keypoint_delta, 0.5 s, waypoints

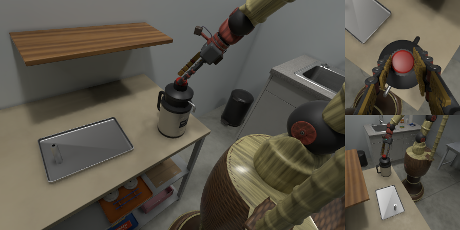R 104 381 674, -49 86 13, 23 -2 97, 42. Base. Camera 1454, 10 65 75, 99 -16 0

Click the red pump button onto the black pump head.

R500499499495501477506501524 B500500500
